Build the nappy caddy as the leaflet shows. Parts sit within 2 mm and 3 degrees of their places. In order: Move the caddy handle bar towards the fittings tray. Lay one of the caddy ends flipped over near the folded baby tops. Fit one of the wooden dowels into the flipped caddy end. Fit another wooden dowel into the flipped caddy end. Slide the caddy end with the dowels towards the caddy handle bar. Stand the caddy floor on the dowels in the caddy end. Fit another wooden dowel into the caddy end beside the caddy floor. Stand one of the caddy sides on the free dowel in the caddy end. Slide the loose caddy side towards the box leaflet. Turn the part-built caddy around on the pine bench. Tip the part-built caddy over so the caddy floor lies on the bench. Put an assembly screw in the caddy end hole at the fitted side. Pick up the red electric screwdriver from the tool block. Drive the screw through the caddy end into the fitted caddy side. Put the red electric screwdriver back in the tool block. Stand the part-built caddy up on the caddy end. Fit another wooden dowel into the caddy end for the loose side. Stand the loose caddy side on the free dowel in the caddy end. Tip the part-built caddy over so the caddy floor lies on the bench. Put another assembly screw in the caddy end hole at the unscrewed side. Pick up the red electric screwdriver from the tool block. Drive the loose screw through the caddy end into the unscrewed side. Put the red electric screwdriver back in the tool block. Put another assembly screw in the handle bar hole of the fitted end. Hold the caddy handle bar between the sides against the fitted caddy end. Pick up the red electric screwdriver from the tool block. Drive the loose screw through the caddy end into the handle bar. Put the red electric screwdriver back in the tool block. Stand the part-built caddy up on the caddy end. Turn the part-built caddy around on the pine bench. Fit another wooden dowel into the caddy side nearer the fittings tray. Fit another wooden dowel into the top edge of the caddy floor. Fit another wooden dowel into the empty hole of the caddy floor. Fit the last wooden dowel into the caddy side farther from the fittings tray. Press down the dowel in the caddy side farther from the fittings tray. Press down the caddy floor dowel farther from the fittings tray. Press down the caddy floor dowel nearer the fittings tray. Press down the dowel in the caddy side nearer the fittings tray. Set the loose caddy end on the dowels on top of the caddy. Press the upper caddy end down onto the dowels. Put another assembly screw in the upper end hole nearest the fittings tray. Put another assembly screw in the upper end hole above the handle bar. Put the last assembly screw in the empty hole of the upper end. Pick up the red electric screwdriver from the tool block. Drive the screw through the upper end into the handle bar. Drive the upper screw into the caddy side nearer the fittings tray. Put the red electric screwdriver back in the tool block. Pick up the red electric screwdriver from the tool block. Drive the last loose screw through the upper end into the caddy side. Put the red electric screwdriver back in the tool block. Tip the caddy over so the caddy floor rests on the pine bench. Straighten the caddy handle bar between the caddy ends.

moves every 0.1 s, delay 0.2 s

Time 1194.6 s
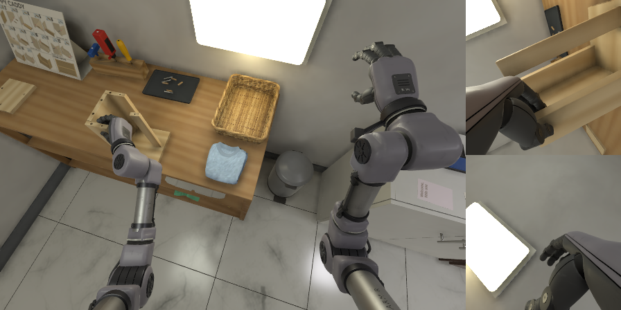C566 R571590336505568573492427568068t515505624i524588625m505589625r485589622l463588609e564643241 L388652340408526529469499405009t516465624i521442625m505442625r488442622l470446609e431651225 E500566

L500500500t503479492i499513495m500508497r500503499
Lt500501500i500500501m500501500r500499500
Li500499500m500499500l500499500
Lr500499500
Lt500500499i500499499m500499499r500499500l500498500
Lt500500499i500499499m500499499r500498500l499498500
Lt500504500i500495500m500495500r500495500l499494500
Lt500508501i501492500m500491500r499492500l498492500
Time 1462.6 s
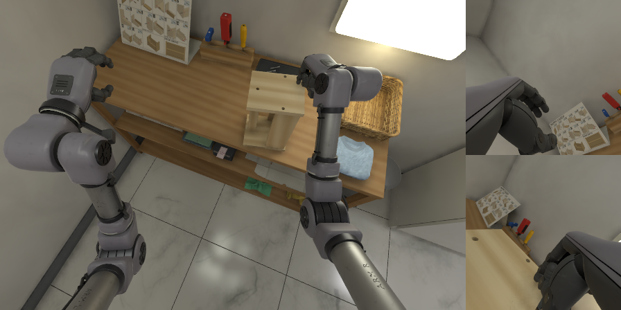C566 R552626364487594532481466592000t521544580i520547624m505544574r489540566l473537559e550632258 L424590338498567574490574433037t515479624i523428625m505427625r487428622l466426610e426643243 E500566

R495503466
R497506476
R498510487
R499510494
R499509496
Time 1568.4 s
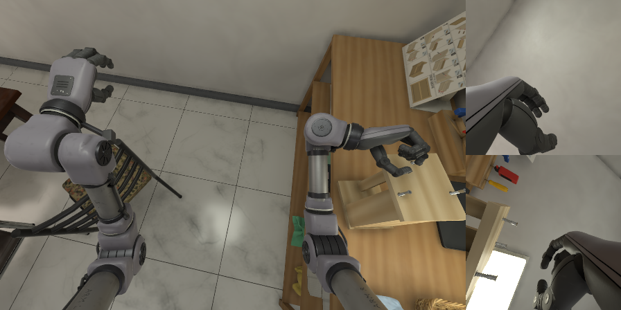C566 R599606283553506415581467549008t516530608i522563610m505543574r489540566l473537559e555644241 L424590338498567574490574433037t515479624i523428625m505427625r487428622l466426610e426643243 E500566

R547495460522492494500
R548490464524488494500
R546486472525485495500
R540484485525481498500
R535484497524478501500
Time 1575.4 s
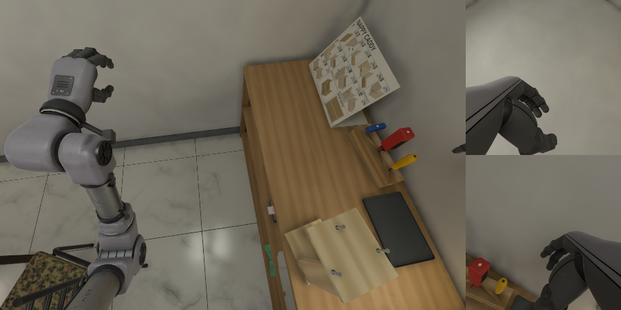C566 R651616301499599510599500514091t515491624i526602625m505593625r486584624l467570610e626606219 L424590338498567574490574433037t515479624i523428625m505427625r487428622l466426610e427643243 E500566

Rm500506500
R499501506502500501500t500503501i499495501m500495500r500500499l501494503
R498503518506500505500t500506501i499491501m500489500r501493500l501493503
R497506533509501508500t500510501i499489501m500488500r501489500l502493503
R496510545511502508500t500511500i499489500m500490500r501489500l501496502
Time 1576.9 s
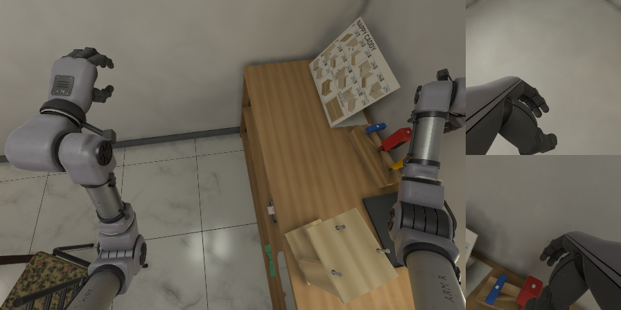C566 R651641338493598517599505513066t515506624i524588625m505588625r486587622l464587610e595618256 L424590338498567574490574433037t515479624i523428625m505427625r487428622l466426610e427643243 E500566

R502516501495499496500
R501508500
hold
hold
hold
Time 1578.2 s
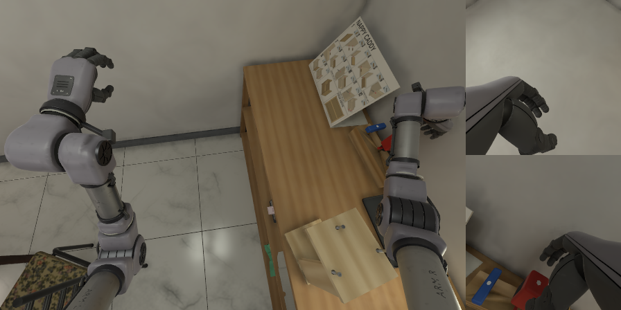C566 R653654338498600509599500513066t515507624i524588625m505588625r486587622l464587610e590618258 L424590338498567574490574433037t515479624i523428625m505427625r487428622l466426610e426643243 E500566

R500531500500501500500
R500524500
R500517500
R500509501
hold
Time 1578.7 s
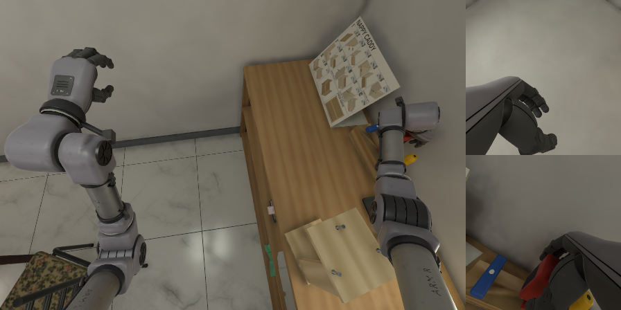C566 R653669338498600508599501512066t515507624i524588625m505588625r486587622l464587610e588619260 L424590338498567574490574433037t515479624i523428625m505427625r487428622l466426610e427643243 E500566

R500500500
hold
Rt500501500i500498500m500498500r500498500l500500499
Rt500505500i500495500m500495500r500495500l501497500
Rl501497500
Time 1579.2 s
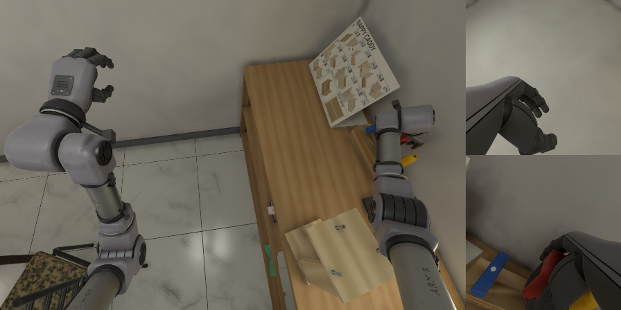C566 R653671338498600509599501512066t515507624i524588625m505588625r486587622l464587610e587619260 L424590338498567574490574433037t515479624i523428625m505427625r487428622l466426610e427643243 E500566

Ri500495500m500495500r500495500l500500499
Rt500504500i500495500m500495500r500495500l499502498
Rt500504500i500495500m500495500r500495500
Rt500504500i500495500m500495500r500495500l499506498
Rt500504500i500495500m500495500r500495500l499506499
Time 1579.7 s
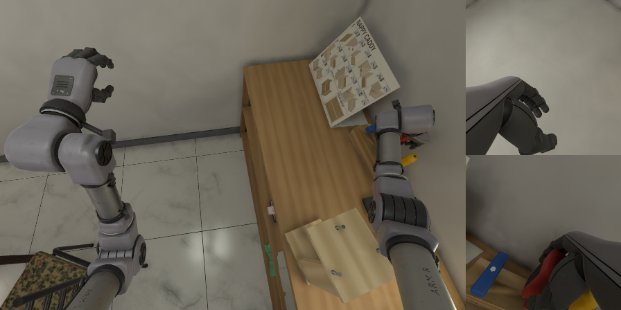C566 R653671338498600509599501512053t515512624i524580625m505581625r486580622l465582611e587619260 L424590338498567574490574433037t515479624i523428625m505427625r487428622l466426610e427643243 E500566

Rt500504500i500495500m500495500r500495500
Rt500504500i500495500m500495500r500495500
Rt500504500i500495500m500495500r500495500
Rt500504500i500495500m500495500r500495500
Rt500500499i500499500m500499500r500499500
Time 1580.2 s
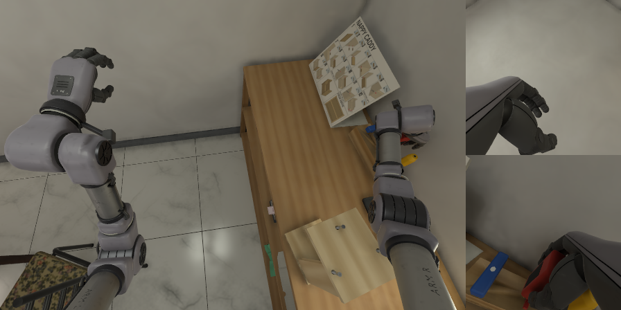C566 R653671338498600509599501512040t515517625i523573625m505573625r487573622l463588609e587619260 L424590338498567574490574433037t515479624i523428625m505427625r487428622l466426610e427643243 E500566

Rt501519496i499492498m500496499r500497499l500498500
Rt503538488i499483495m500492497r500495499l500497501
Rt505550479i498475491m500487495r501493498l500497501
Rt505547479l500497501
Rt506548479i498473491m500485495r501492498l500499500
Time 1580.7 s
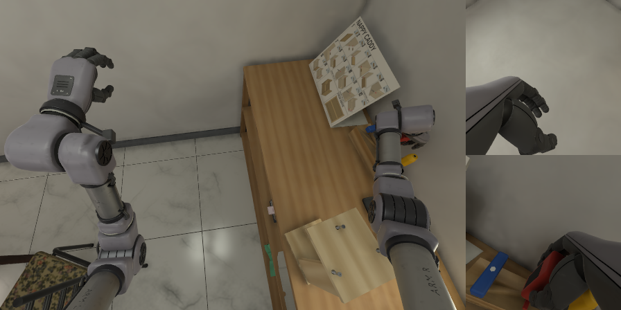C566 R653671338499600509599500512036t515520624i523571625m505571625r487571622l464586610e587619260 L424590338498567574490574433037t515479624i523428625m505427625r487428622l466426610e427643243 E500566

Rt506547479
hold
Ri498473490
R500498500
R500489500
R500478500
R501467501
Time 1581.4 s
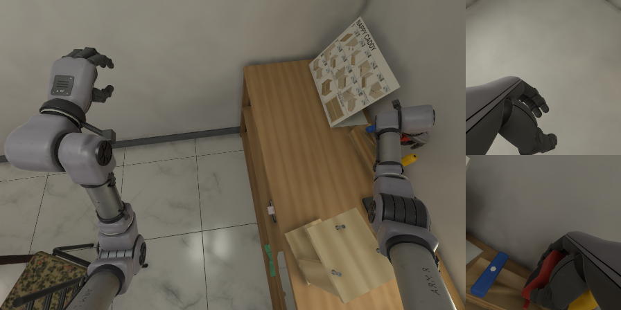C566 R653671338498600509599501512035t515521624i523571625m505572625r487571622l464585610e588619260 L424590338498567574490574433037t515479624i523428625m505427625r487428622l466426610e427643243 E500566

R501463501
R501463501
R501467501
R501474501
R500481501
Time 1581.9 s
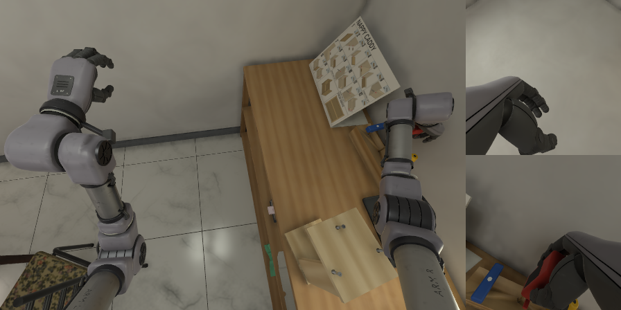C566 R653655338499600509599500512035t515521624i523571625m505571625r487571622l464585610e590617259 L424590338498567574490574433037t515479624i523428625m505427625r487428622l466426610e427643243 E500566

R500489500
hold
hold
hold
R487490507500493501500
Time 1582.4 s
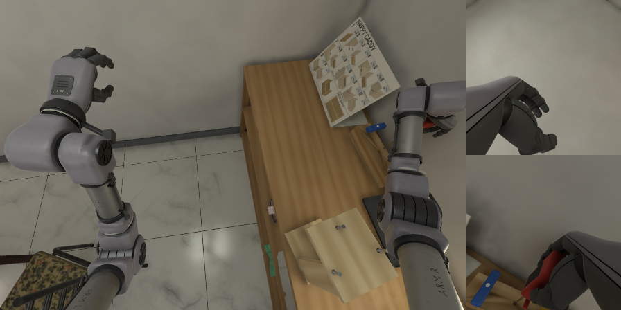C566 R653648338498600509599501512035t515521624i523571625m505571625r487571622l464585610e591616260 L424590338498567574490574433037t515479624i523428625m505427625r487428622l466426610e427643243 E500566

R473479515500487501500
R459469520500481500500
R452466521500477500500
R448464520500475500500
R447463519500475501500
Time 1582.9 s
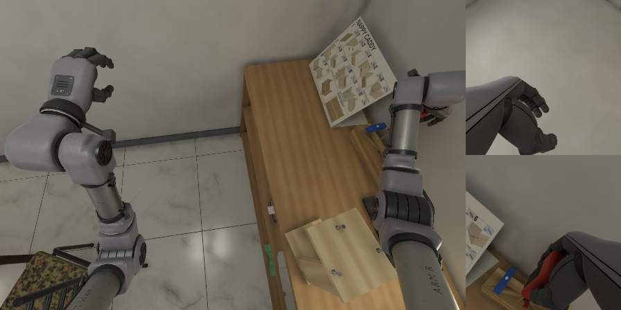C566 R638638345496600508594501535035t515521624i523571625m505571625r487571622l464585610e587617261 L424590338498567574490574433037t515479624i523428625m505427625r487428622l466426610e427643243 E500566

R447464518500475501500
R447464517500475501500
R446465516500475500500
R446464515500474500500
R444464514500473501500
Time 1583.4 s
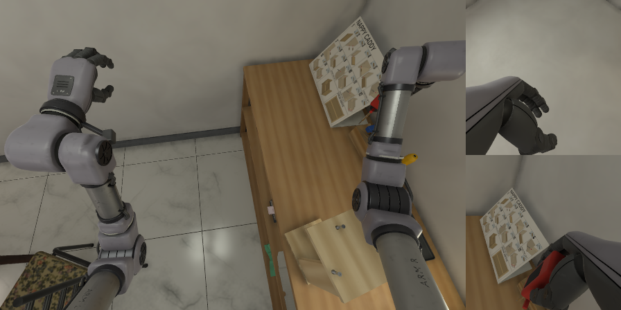C566 R611620354493600505570501572035t515521624i523571625m505571625r487571622l464585610e576615268 L424590338498567574490574433037t515479624i523428625m505427625r487428622l466426610e427643243 E500566

R445465512500474501500
R443466510500474501500
R443467509500474500500
R442467508500473500500
R443468506500473501500
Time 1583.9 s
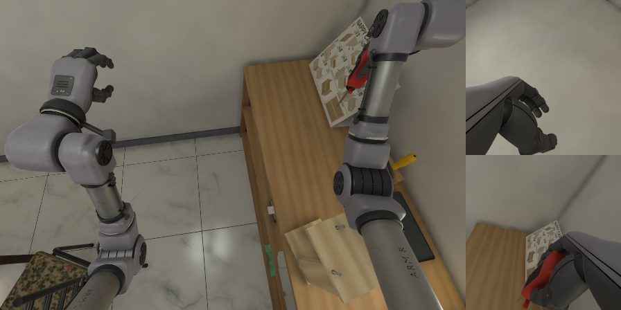C566 R582603360491600502529501596035t515521624i523571625m505571625r487571622l464585610e563606277 L424590338498567574490574433037t515479624i523428625m505427625r487428622l466426610e427643243 E500566

R441467504500472501500
R441468503500472501500
R440469502500472501500
R440470500500472501500
R440471498500472500500
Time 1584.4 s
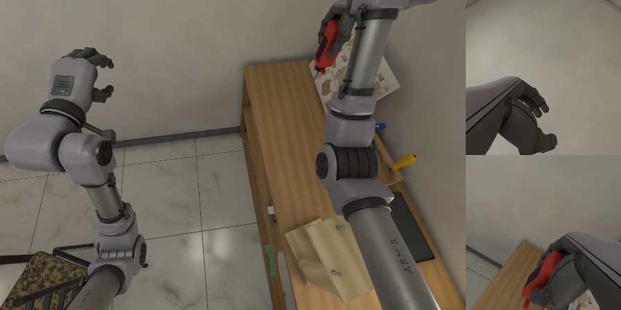C566 R552587363491600497481501598035t515521624i523571625m505571625r487571622l464585610e550593283 L424590338498567574490574433037t515479624i523428625m505427625r487428622l466426610e427643243 E500566

R441472496500473500500
R441472494500473501500
R440473493500472501500
R440474492500472501500
R441475490501473501500
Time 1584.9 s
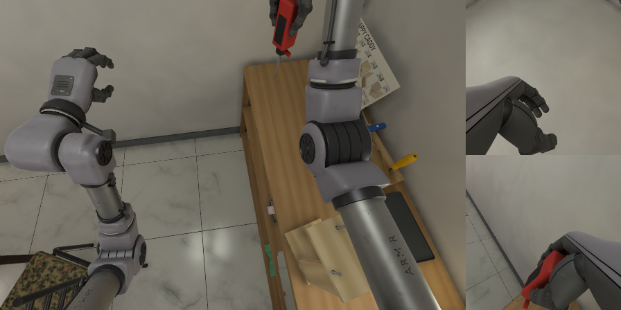C566 R521573361493599492436501577035t515521624i523571625m505571625r487571622l464585610e537576286 L424590338498567574490574433037t515479624i523428625m505427625r487428622l466426610e427643243 E500566

R449479489501477501500
R456483489500480501500t507547478m500484494l500499500
R469488491500485500500
R479492494500490500500
R490496497
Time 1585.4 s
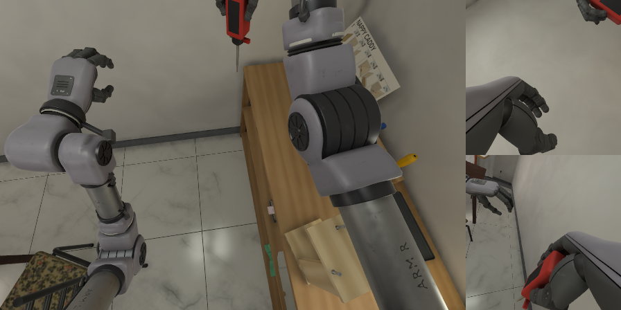C566 R497564356496599490411501546035t516521624i523571625m505571625r487571622l464584610e528557284 L424590338498567574490574433037t515479624i523428625m505427625r487428622l466426610e427643243 E500566

R496498499
R500499500501500501500
hold
R501499501500500500500
hold
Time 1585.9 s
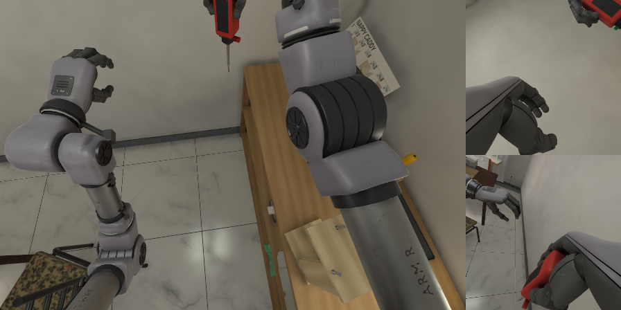C566 R494563355496599491409500542035t516521624i523571625m505571625r487571622l464584610e527555283 L424590338498567574490574433037t515479624i523428625m505427625r487428622l466426610e427643243 E500566

hold
B499500499
B496501494
B489503484
B481505471
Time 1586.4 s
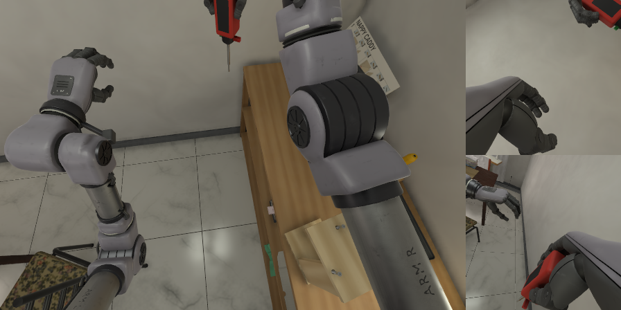C566 R494563355496599490409500542035t516521624i523571625m505571625r487571622l464584610e527554283 L424590338498567574490574433037t515479624i523428625m505427625r487428622l466426610e427643243 E500566

B473507458
B467509448
B461511438
B456513430
B453515425
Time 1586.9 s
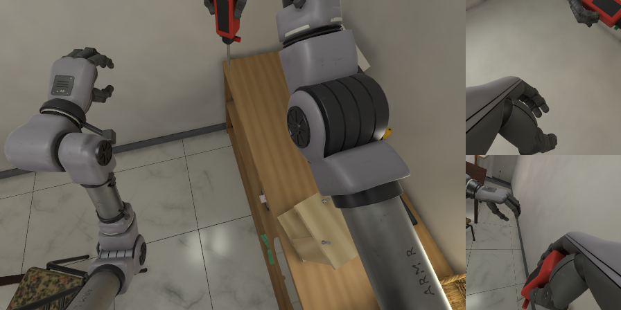C566 R494563355496599491409500542035t516521624i523571625m505571625r487571622l464584610e527555283 L424590338498567574490574433037t515479624i523428625m505427625r487428622l466426610e427643243 E500566

Rt505547479l500499500 B449516419
B448516417
B448516416
B450516419
B453515424
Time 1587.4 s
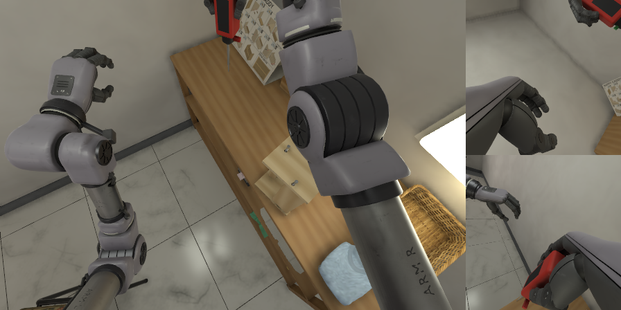C566 R494563355496599490409500542035t516521624i523571625m505571625r487571622l464583610e527555283 L424590338498567574490573433037t515479624i523428625m505427625r487428622l466426610e427643243 E500566

B455514429
B460512436
B466510446
B473508457
B479505467
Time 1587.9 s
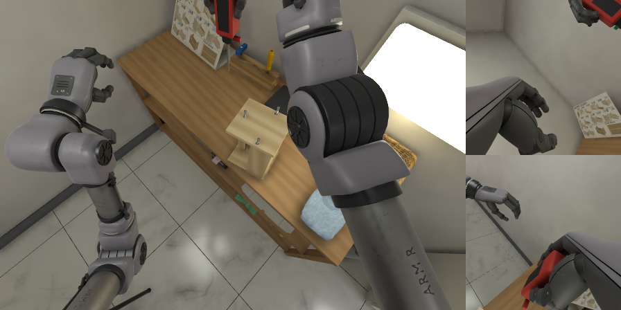C566 R494563355496599490409500542035t516521624i523571625m505571625r487571622l464583610e527555283 L424591338498567574490573433037t515479624i523428625m505427625r487428622l466426610e427643243 E500566

B487503479
hold
hold
hold
hold
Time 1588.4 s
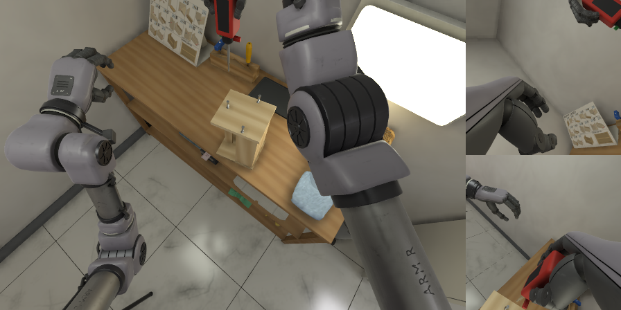C566 R494563355496599490409500542035t516521624i523571625m505571625r487571622l464583610e528555283 L424590338498567574490574433037t515479624i523428625m505427625r487428622l466426610e427643243 E500566

hold
hold
R500500500
R500504500e500504500 L500505500e500505500
R500512500e500511500 L500513500e500514500
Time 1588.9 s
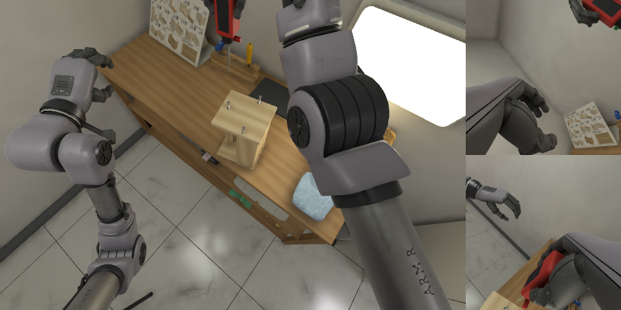C566 R494563355496599490409500542035t516521624i523571625m505571625r487571622l464583610e527555283 L424590338498567574490574433037t515479624i523428625m505427625r487428622l466426610e426643243 E500566

R500521500e500520500 L500523500e500522499
R500526500e500528501 L500527500e500525497
R500526500e500528501 L500527500e500524496
R500523500e500524500 L500524500e500522498
R500520500e500520500 L500521501e500521500
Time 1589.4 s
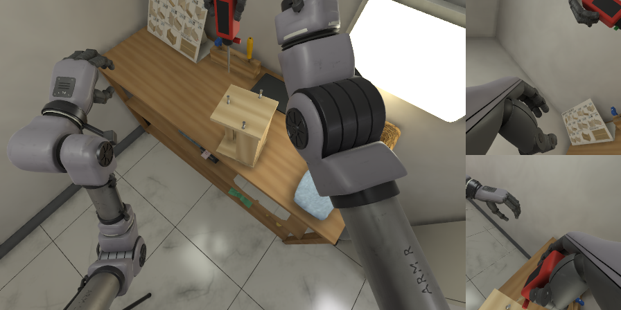C566 R494565355496599490409500542035t516521624i523571625m505571625r487571622l464583610e527556283 L424592338498567574490574433037t515479624i523428625m505427625r487428622l466426610e426644241 E500566

R500519500e500519500 L500519501e500520501
R500515500e501515499 L500516500e500519504
R500508500e501506499 L500509500e500514506
hold
hold
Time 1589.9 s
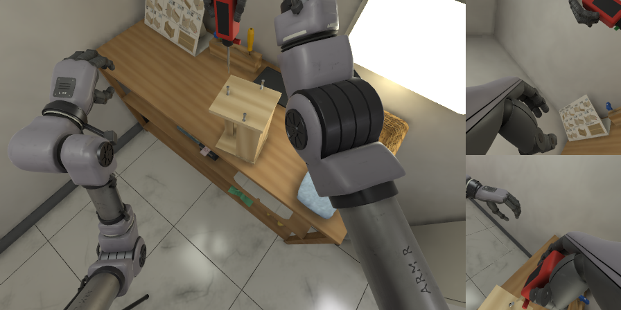C566 R494563355496599490409500542035t516521624i523571625m505571625r487571622l464583610e527555283 L424591338498567574490574433037t515479624i523428625m505427625r487428622l466426610e426643243 E500566

L500500500
hold
L501501501t500501500i500499500m500499500r500499500l500499500
L506506510497502497500t500504500i500496500m500496500r500495500l499496500
R500500501t504547479l500499500 L514513522493505493500
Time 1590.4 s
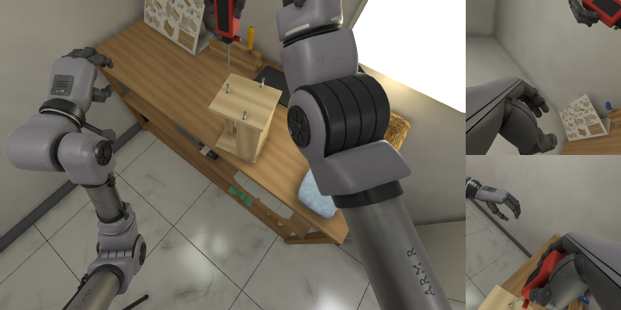C566 R494563355496599490409500542035t516521624i523571625m505571625r487571622l464583610e527554283 L424590338498567574490574433037t515479624i523428625m505427625r487427622l466426610e427643243 E500566

R500500501 L522521533489508488500i500497500
L528528539485511484500r500499500
R499499500 L532532539483512482500
L533533537483513482500
L535535533482513481500
